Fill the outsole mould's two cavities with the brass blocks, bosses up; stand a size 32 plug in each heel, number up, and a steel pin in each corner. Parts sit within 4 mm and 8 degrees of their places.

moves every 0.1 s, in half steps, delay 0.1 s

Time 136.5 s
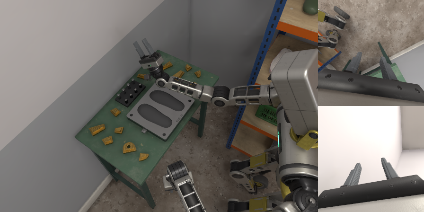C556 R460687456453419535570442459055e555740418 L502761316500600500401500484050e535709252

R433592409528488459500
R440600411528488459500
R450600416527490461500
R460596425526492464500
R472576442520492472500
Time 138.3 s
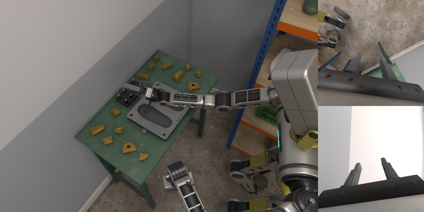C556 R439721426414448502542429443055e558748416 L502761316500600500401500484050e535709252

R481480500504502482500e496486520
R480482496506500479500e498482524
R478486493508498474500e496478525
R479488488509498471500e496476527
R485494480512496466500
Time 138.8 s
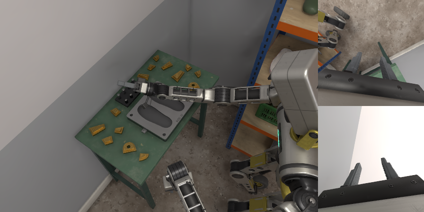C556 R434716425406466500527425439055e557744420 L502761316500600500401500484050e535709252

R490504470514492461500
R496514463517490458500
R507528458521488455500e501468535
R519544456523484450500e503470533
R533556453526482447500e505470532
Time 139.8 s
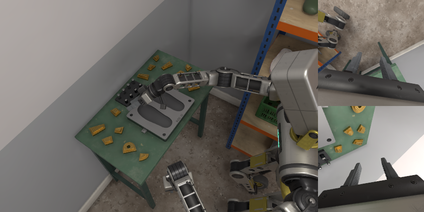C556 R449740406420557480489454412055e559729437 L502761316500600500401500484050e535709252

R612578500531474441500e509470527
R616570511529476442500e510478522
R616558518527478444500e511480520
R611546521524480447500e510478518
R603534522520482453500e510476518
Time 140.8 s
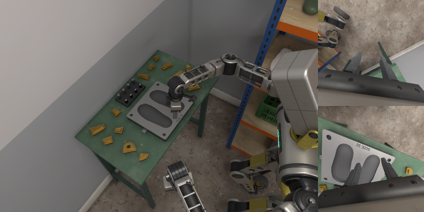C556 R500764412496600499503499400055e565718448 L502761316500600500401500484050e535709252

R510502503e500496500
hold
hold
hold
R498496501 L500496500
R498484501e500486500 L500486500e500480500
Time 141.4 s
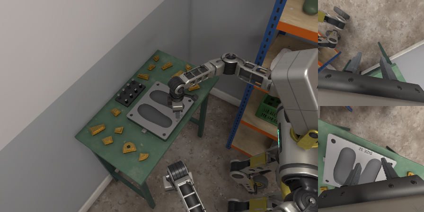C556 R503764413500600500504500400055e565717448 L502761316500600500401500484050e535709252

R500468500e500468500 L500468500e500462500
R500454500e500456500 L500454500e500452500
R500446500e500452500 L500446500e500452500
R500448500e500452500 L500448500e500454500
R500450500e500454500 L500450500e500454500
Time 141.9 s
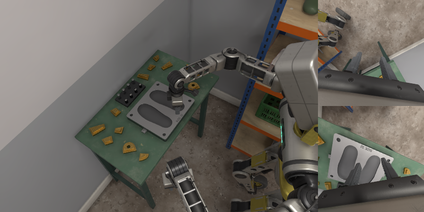C556 R502753413500600500504500400055e565709448 L502750316500600500401500484050e535699252

R500456500e500456500 L500458500e500456500
R500464500e500460500 L500464500e500460500
R500478500e500470500 L500478500e500470500
hold
hold
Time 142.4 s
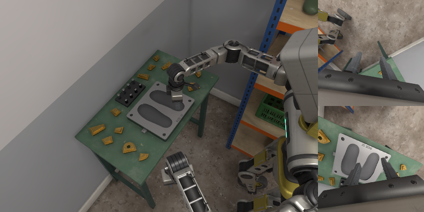C556 R502744413500600500504500400055e565698448 L502741316500600500401500484050e535688252

hold
hold
hold
B503500496
B513500485
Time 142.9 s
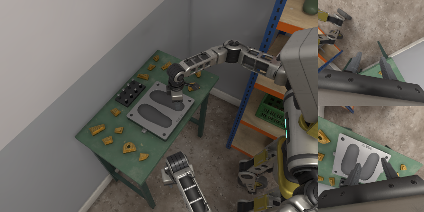C556 R502744413500600500504500400055e565698448 L502741316500600500401500484050e535688252

B528499468
R497504503 L495502504 B543498451
R498504505 B553497440
R499502504 L498502505500502500500 B556497435
B554497437
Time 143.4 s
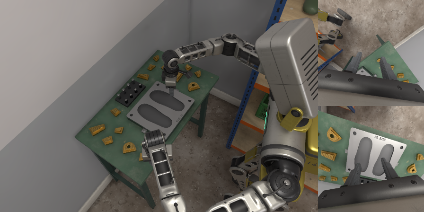C556 R496744437500600500488500401055e564698460 L480741341500600500400500500050e507688269

B547498446
B535498459
R501498497 B520499476
L504496494 B509500492
R501496496 B511500499
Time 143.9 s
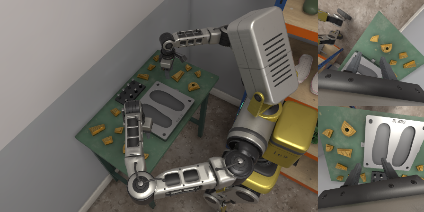C556 R494744461500600500473500404055e564698474 L463742369500600500401500516050e475688297

L499498496500498500500 B524500498
B540500494
R495506504 B552500492
B559499492
B562499492
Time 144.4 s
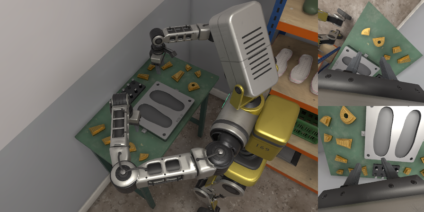C556 R479744471500600500471500404055e552698482 L447741379500600500401500517050e461688306

B560500491
B554500492
B545500494
B533500495
B518500497
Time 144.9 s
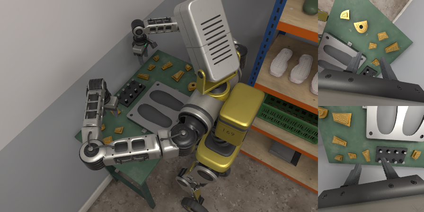C556 R457744488500600500469500405055e530698498 L423741398500600500402501519050e433688325

hold
hold
hold
hold
L498502501
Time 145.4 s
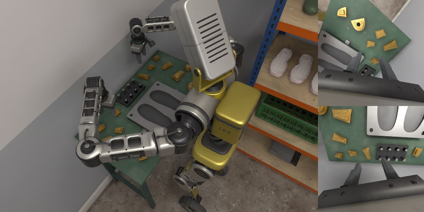C556 R456744490500600500469500405055e527698501 L421741399500600500402500520050e429688328

hold
hold
L495516498500510500497
L489536491500524500495
L482568483500546500500
L473596477500564500500
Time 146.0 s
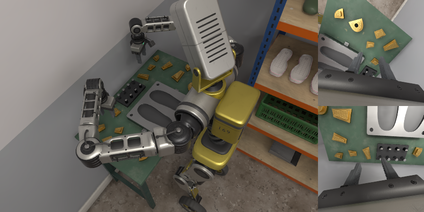C556 R456744490500600500469500405055e527698501 L420745399500600500404500528045e429690327

L468614473500576500500
L465618472500580500500e505538490
L468616473500578500500
L471606476501572502497
L479580482501556502500
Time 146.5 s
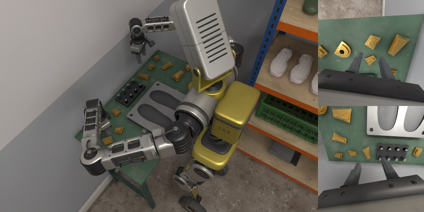C556 R456744490500600500469500405055e527698501 L412774392501600499442501581045e430701325

L485548488503536501500
L492522494502516499500
L497508497500504500500
hold
hold
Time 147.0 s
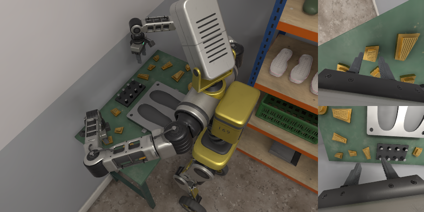C556 R456744490500600500469500405055e527698501 L408786389500600500468500595042e431706326

hold
hold
L501512502500500500497
L501524502500500500493
L502524499
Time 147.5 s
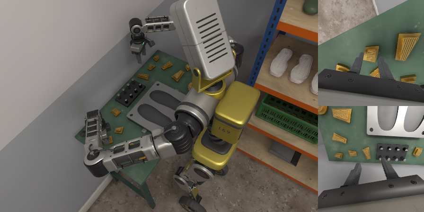C556 R456744490500600500469500405055e527698501 L408788389500600500468500595034e431706326

L500516500
L500510500
hold
hold
hold
L500498500500500500484
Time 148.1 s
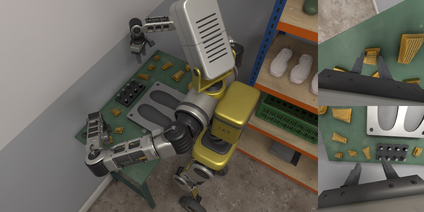C556 R456744490500600500469500405055e527698501 L408791389500600500468500595035e431708327

hold
hold
hold
R501502502 L500490500
R503506508 L500476500
R506516519501500502496 L503460503500496500500
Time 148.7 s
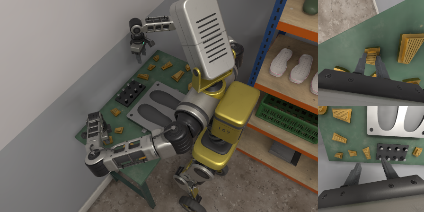C556 R456744490500600500469500405055e527698501 L408791389500600500468500595025e431708327

R510524530501500504500 L511446509500486500500
R512536542502500506496 L526452521500470500500e495478504
R514546554503500508500 L541474533500450500500e494488515
R517554564503500509500 L557494544500432500500e496504525
R520560571504500511500 L570500550500418500500e496514533
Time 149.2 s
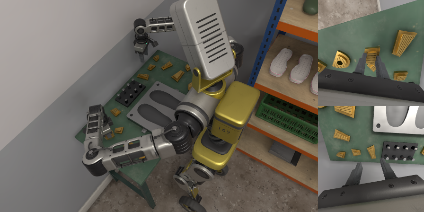C556 R458752499496600501469500405049e532701503 L414780393500600500448500585025e431704326

R521562575504500511500 L576500556500410500500e496514544
R522564577504500511500 L579500558500406500500e497516547
R522564577504500511500 L579498558500406500500e498516551
R522564577503500509500 L579498558502406499500
R521560573503500509500 L579500558501404497500
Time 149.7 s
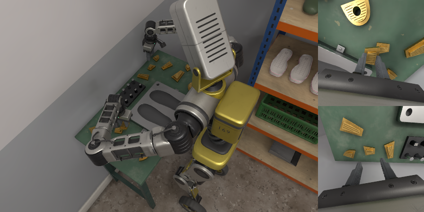C556 R464769519486599505469500405049e543708506 L434781408500600500402500521025e430708338

R521556567503500509500 L579500558501404497500
R518544559503500509500 L573498553500412500500
R514528548503500508500 L563498548500422500500
R509520533502500506500 L548502536500440500500e513516544
R505522520 L533510523500460500500e510512530
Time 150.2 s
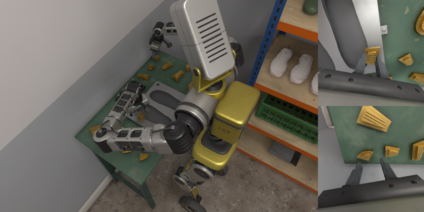C556 R469782536479597507469500405049e546713505 L453781422500600500418500443025e433715354

R502520512 L517510511500478500500
L506504504
L501498502502498499500
hold
hold
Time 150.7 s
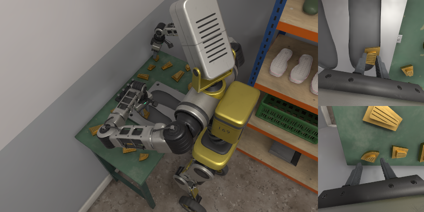C556 R470785539477597507469500405049e546714504 L458782425500600500431500428025e435717358

hold
R502508499501500502497 L502504499498500501500
R502516499 L501508497
R502520499 L501512497
R500518500500498500495 L499512498
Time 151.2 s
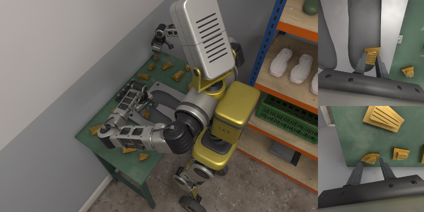C556 R470787539477597508469500405046e546715504 L458784425500600500431500428025e435718358

R500516500 L500512500
R499512498 L500512500500502500500
hold
R500502500
hold
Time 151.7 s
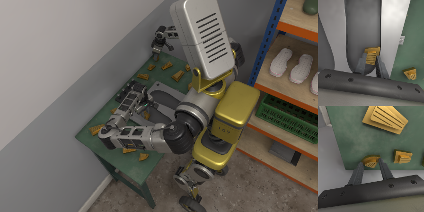C556 R470791539477597507470500405041e545717504 L458787425500600500430500428025e435719358

hold
R500498500500500500487 L499502498500500500510
L499502498500500500504
L500500500
hold
R500498500 L500496500
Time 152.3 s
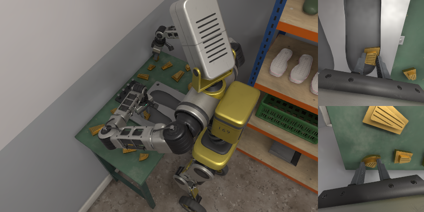C556 R470791539477597507470500405031e545717503 L458787425500600500430500428029e435719358

R500484500 L500484500
R499468498 L500474500
R498452488500492500500 L495476498500502500500
R499448473500478500500 L489488493500508500506
R499464448500458500500e525480511 L479496488500516500500
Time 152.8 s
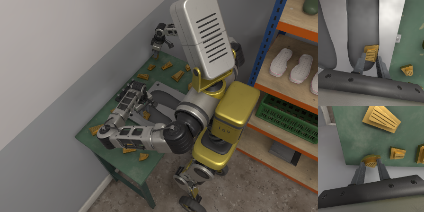C556 R470783537477597506474500403031e547715505 L457782424500600500429500429029e434717357

R499486422500440500500e522488507 L471498482500524500507
R499500399500424500500e518498504 L456500477500534500500
R501500386500412500500e509504501 L447500469500542500505
R503500379497406499500e499504498 L439500464500546500500
R503498379497406499500e490504497 L435500463500550500500
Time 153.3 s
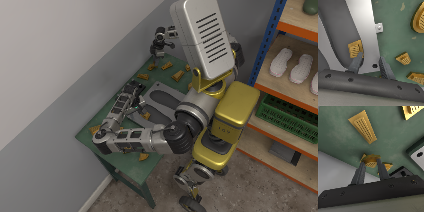C556 R470780513477597491538501408031e552712506 L447782418500600500412500453045e432714350

R503500379500406500500e477506495 L432500462500552500500
R502498381500406500500e468508492 L432498462500554500500
R504498382498408501500e458508489 L437498464500550500500
R505498384498410501500 L443500469500546500500
R505500397500418500500 L453500474500538500500
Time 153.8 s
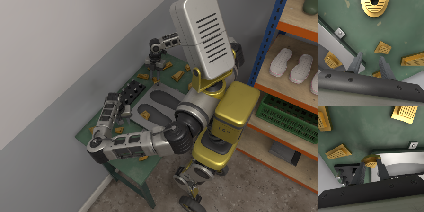C556 R471780480493597476595500469031e546714505 L429782409500600500400500497045e430709340

R503500415500430500500 L463502479500528500500
R503506440500450500500 L477516487501520502500
R502510463500470500500 L484528491501512502500
R501508483499486498500 L494522496
hold
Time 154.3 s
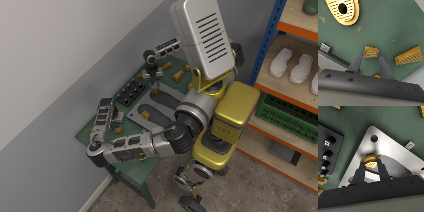C556 R471782463505597476598500518031e536716501 L421786404500600500402500518045e430709336

R500500500
hold
L500500500
hold
R500502500 L500504500500500500497
R501506502499500503500 L499510498500502500500
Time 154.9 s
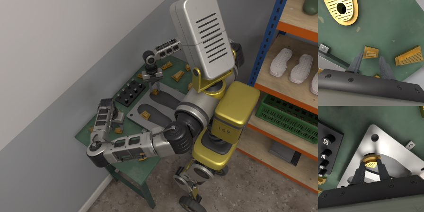C556 R471782463505597476598499519031e535717500 L421786405500600500402500518044e431710336

R500510500 L499518498
R502512499 L500520500
R500514500 L500518500498500501496
R501514502 L500514500
R499510503 L500508500500500500500
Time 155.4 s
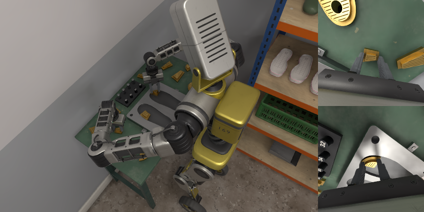C556 R471785463504597475598500519031e536718500 L421790404500600499402500519038e431712337

hold
hold
hold
R500502500502500499510 L500500500500500500484
R500502500502500499505
hold
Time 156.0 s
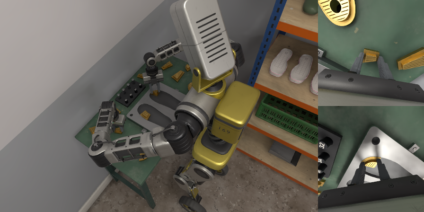C556 R471786463504597476598500519036e536719500 L421791404500600500402500519030e431712337

hold
R500492500 L501492502
R500476500 L501478502
R503472503500498500500 L503456503500506500500e493474498
R509480508500496500500 L511440507500516500500
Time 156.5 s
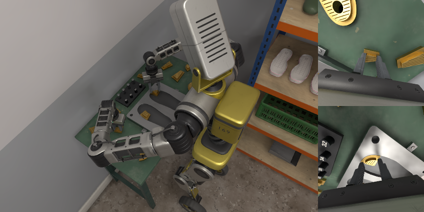C556 R471783463504597476598500519036e536718500 L422788405500600500402500519028e431712337

R516490516503494501516 L525444517500534500500
R524496526505490502500 L539464527500556500500
R536500536507484502532e531482517 L553482537499576498500
R546502548509480501500 L561494543499588498500
R555500555510476503516 L564498546500592500500
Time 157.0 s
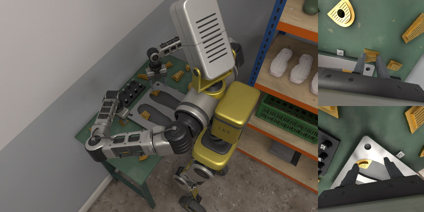C556 R478781470505598481596500529068e541715503 L431778411500600500422500563028e430706340

R561500562512474504500 L564500544500592500500e502494554
R565502567513472506500 L565498543500592500500
R565502567513472506500 L566498545500594500500
R562500564510472505500 L564500546500594500500
R556500559510474505500 L564500546500592500500
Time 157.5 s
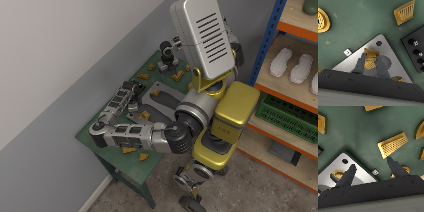C556 R495782487504600493586500551084e558709508 L449778423500600500498500600028e430706354

R550500553508478506500 L561500543502588499500
R539500542506482504500 L556498540502584499500
R527508531505488502500 L544506531500568500500e515498545
R517526520505492502500 L530524521500546500500e514504535
R510530511 L517528511500524500500
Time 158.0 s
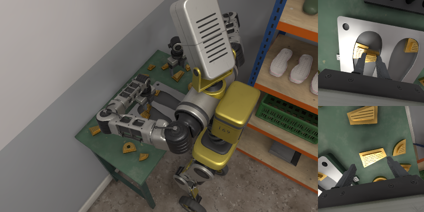C556 R505783498500600500576500565084e572705508 L463780433499600500565500576028e435706368

R505516502 L508514504
hold
L499498498500500500500
hold
hold
R498508501500500500497 L500502500
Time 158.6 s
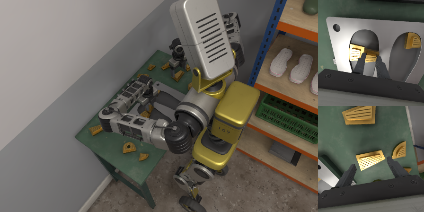C556 R506786499500600500575500566084e573706508 L465783434500600500570500571028e436707371

R498514501 L498508501502502499500
R500520500 L498512501
R500518500498500501495 L500514500
R500516500 L502514499
R500512500500500500500 L500512500
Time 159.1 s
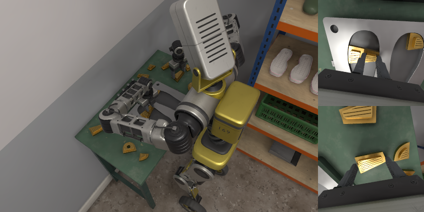C556 R506790499500600500575500566076e572707507 L464785434500600501571499571028e436709370

L500506500
hold
hold
R500500500500500500482 L500502500500500500510
L500502500500500500505
hold
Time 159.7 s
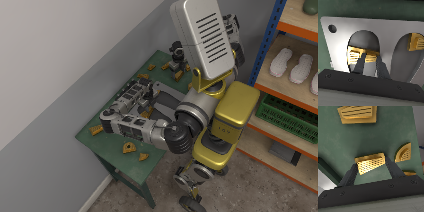C556 R506791499500600500575500566066e572708507 L464787434500600501571499571038e436710371

hold
R500492500 L500490500
R500478500 L500476500
R497456497500504500500 L499472498500498500500
R494436489500512500500 L499482492500496500500
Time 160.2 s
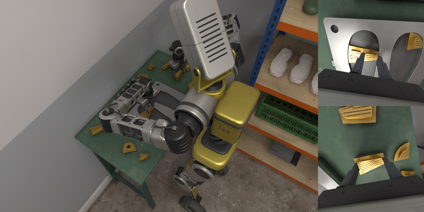C556 R506789499500600500575500566066e573708507 L464784434500600501571499571033e436709370

R488436477500528500500 L498492482500492500500
R480460460500544500500e482492504 L498498469500486500500
R472482442500562500500e465504503 L495500455500478500503
R467492429500580500500e454516501 L493502443500474500500
R465496421500590500500e444524498 L492500433500468500500
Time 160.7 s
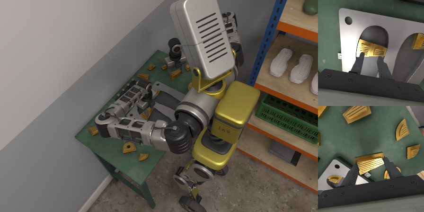C556 R501778489500600500595500531066e570705508 L464782426500600501560499580036e433707365

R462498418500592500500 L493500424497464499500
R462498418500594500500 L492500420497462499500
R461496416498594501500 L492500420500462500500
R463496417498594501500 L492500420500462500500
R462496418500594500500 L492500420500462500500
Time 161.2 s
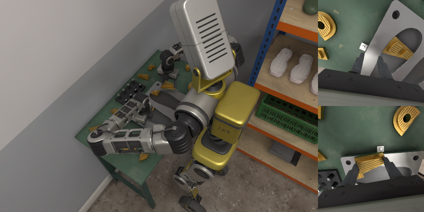C556 R491778467500600500586500449066e553714506 L461782406500600501531499595036e430707346

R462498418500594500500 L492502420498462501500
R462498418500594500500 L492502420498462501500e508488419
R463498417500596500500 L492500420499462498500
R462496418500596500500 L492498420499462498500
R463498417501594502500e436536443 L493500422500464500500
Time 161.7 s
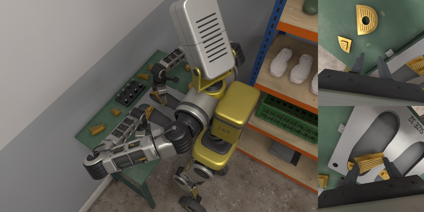C556 R480778445501600500516500401066e534724496 L459782384500600500495500600036e432705323

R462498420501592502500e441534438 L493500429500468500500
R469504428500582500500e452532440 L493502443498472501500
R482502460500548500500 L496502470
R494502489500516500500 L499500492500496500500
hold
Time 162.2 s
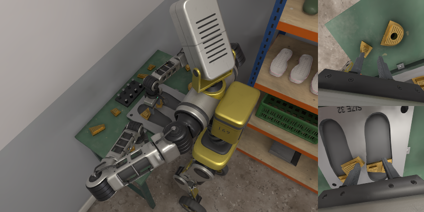C556 R473778429500600501453501411058e520733482 L457782370500600500473500596036e438703305

hold
R505490513495492504513 L500500500
R509482533490482508526
R516486560482470515500
R522496577477462518500 L500500500
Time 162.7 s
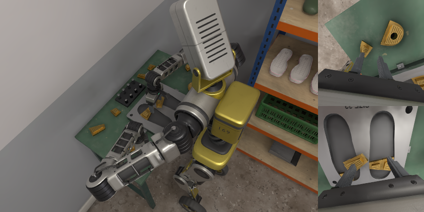C556 R474776434496600495461494408084e524732486 L457782370500600500473500596036e439703305

R521512569480466515500
R514524546486476509500
R505520521492486503500
hold
R500500500500500500500
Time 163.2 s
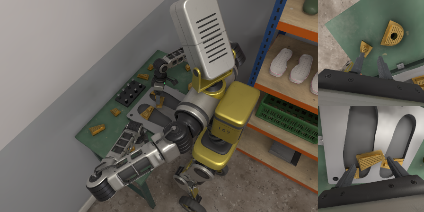C556 R478779446490597480485478404084e544729497 L457782370500600500473500596036e439703305

R500500500
R500502500500502500497
R499514496502502499500
R497526492
R497526492502500499500
R499518496502500499492
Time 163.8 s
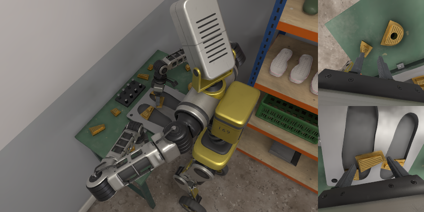C556 R478782446490598481483479404084e543730497 L457782370500600500473500596036e439703305

R497508499
hold
R500500500
hold
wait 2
R500500500500500500480
